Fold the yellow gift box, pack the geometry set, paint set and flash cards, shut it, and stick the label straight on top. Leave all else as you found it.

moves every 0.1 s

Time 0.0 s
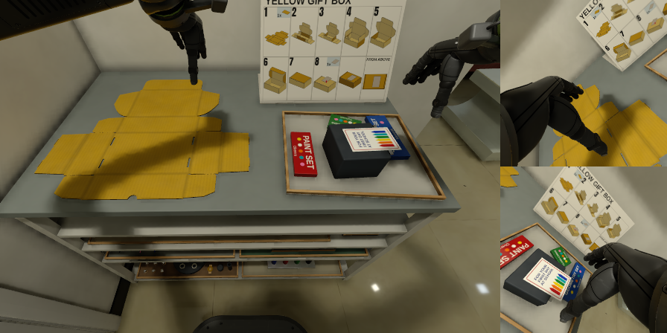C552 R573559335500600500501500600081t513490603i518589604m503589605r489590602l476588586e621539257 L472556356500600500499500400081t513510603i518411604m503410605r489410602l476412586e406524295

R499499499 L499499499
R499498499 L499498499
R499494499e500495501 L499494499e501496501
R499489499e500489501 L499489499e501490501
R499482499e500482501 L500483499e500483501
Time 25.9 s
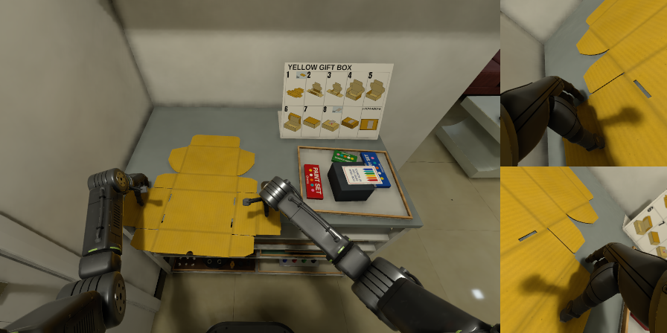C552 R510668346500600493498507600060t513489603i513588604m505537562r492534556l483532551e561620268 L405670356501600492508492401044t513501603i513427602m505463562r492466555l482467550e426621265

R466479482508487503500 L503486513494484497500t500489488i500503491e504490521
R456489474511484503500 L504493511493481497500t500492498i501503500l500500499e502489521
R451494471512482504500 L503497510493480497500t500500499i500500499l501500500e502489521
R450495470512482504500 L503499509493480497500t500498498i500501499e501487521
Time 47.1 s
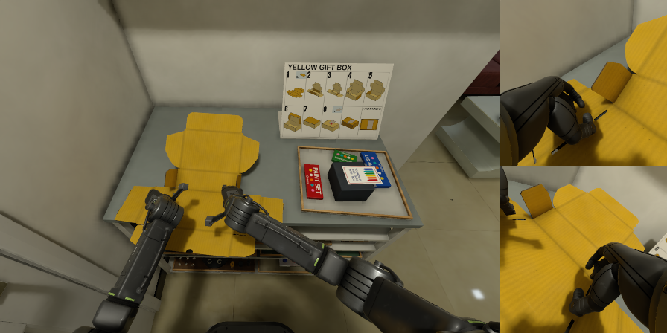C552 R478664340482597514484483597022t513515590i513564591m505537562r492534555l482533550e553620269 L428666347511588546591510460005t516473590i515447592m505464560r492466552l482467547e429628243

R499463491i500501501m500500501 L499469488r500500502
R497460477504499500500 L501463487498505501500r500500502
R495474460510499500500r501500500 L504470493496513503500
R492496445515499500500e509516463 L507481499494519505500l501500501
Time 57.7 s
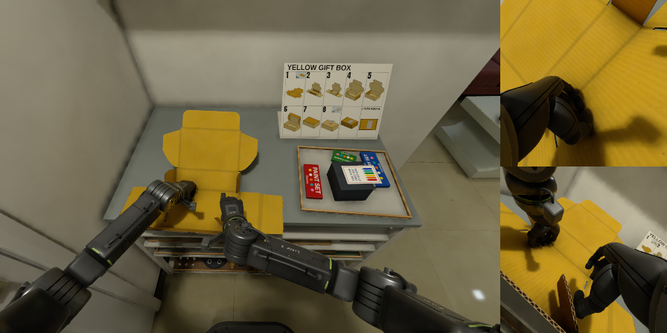C551 R476659329481593531488466593025t512513590i513565592m505537563r492534555l482533550e558622267 L445676353500600500481500402000t515470587i516451587m506463561r492466554l482467549e410615264

R480510473
R490502486t503500500
R498480498
R505459504
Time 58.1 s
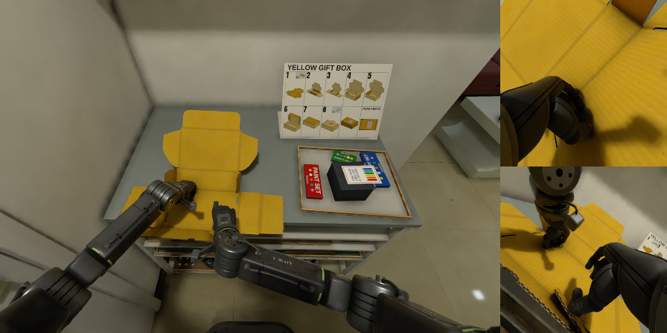C551 R472658324481593532489466593024t515514590i513565592m505537563r492534555l482533550e555624263 L445676353500600500481500402000t515469587i516451587m506463561r492466554l482467549e410615264

R525457500t500499500e526494505
R545468493500498500500t499499500e548492498
R563486492502493499500e570486493
R570500496504486498500e582477491
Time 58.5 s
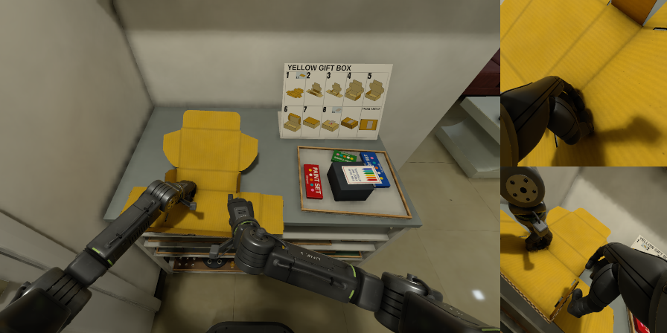C551 R484648323480593532486465593025t514513590i513565592m505537563r492534555l482533550e568621264 L446676353500600500481500402000t515469587i516451587m506463561r492466554l482467549e410615264

R568512498506481498500t499500500e583469487
R564520497507479500500e576465481
R558527494508478502500
R555531491509478504500
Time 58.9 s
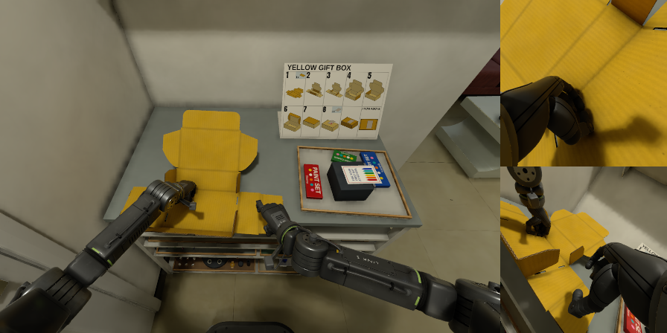C551 R505652322474590534466458584025t513513590i513565592m505537563r492534555l482533550e593611258 L445676353500600500481500402000t515469587i516451587m506463561r492466554l482467549e409615264

R552533490510478505500
R549532489509478505500
R535525490506484503500
hold
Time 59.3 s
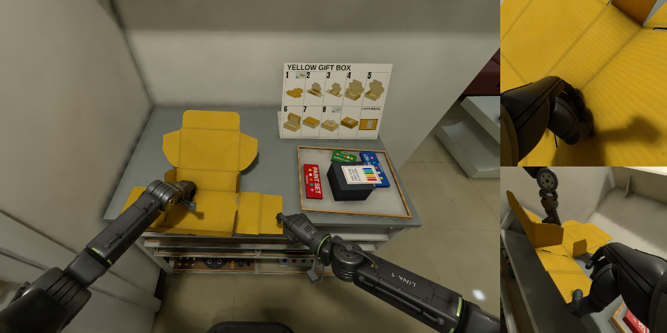C551 R522663318460584536449447568025t513513590i513565592m505537563r492534555l482533550e602608243 L445676353500600500481500402000t515469587i516451587m506463561r492466554l482467549e409615264

R506506498
hold
hold
hold
R497513503
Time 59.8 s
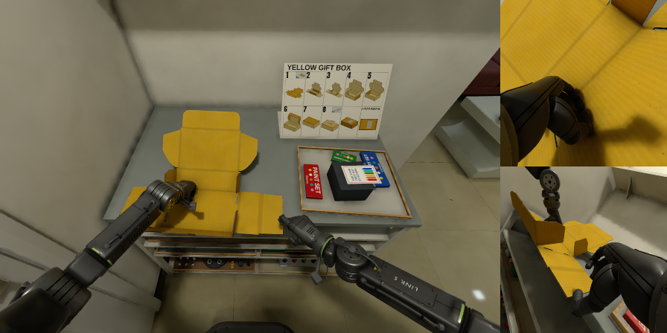C551 R523663318459584536448447567025t513513590i513565592m505537563r492534555l482533550e601609240 L445676353500600500481500402000t515469587i516451587m506463561r492466554l482467549e409615264

R496526504
R495537505
R493537508
R481527521
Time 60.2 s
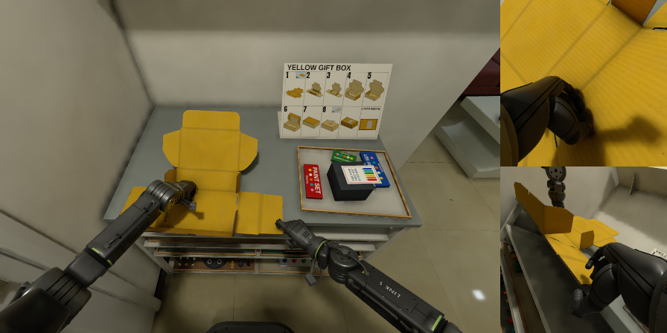C551 R522673319459584535448447567025t513513590i513565592m505537563r492534555l482533550e592617236 L445676353500600500481500402000t515469587i516451587m506463561r492466554l482467549e409615264

R470511535500500499500
R472488534499498498500
R483469522498495497500
R491458510496492496500
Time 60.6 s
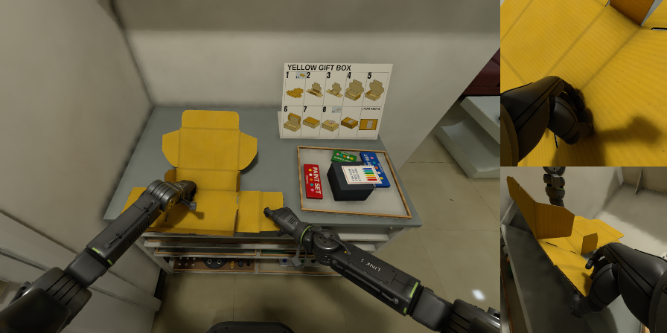C551 R513670329459585534445448566025t514513591i513565592m505537563r492534555l482533550e590616250 L445676353500600500481500402000t515469587i516451587m506463561r492466554l482467549e410615264

R492456505494490495500
R487458505492489493500 Li499497504
R482460506491488491500
R476463506491486489500 Li499498504
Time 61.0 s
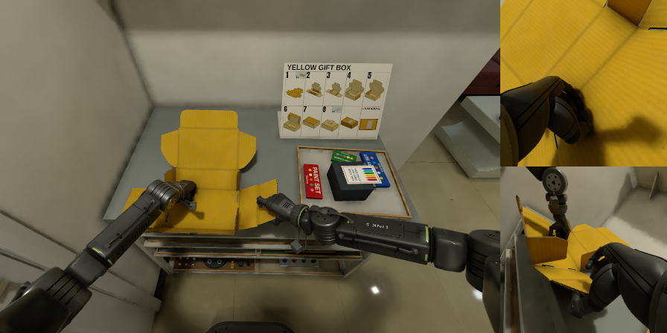C551 R507656330462590523434457562026t513513591i513565592m505537563r492534555l482533550e598596274 L445676353500600500481500402000t515469587i516450587m506463561r492466554l482467549e409615264

R470467505491485488500 Lt500503503m500500499r500500499l501499499
R465471504491485488500e462426569 Li499499504
R462475504491486488500e449429562 Lm500500498r500500498
R459479505492488487500t500502499e440432553 Ll500500499
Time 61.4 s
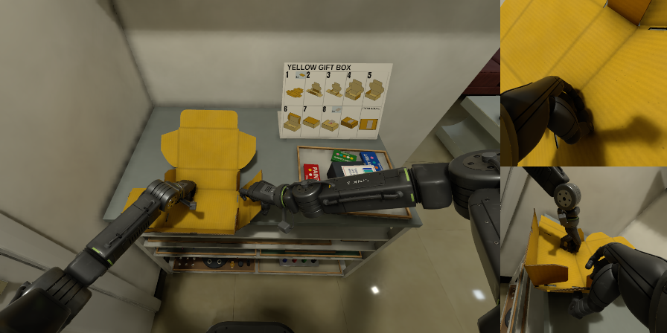C551 R496647331471595508420471553026t513512591i513565592m505537563r492534555l482533550e589573296 L445676353500600500481500402000t515469587i516451587m506463559r492466552l482466548e409615264

R457484506492489487500r499500500 Li499498504
R455490505493490487500
R453495505493491488500 Lt500504503
R453501506494493488500l500499501
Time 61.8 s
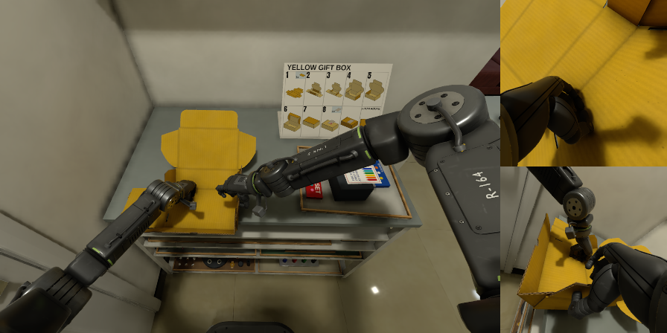C551 R482644332484599498411487544027t513511592i513565592m505537563r491534555l482533549e566556309 L445676353500600500481500402000t515469587i516450587m506463559r492466552l482467547e409615264

R458504505495495490500t500504498 Lt500503503
R489499503498497495500r500499500 Li499499504
R524492499501500503500t500506497l500500501
R550493497503504509500t500506496
